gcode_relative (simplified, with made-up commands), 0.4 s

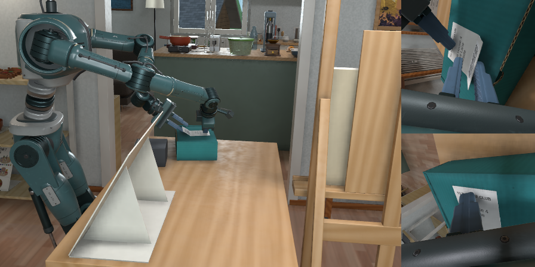R 600 6 92, 2 65 -76, -3 -76 -65, 0. L 510 13 104, 82 -3 -57, -57 2 -82, 18. Base. Camera 353 -1757 590, 12 95 -28, 99 -12 2

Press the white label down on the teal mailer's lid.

T1 G91 G1 X-0.2 Y0.3 Z-0.1
T2 G91 G1 X-43.1 Y4.1 Z-11.8
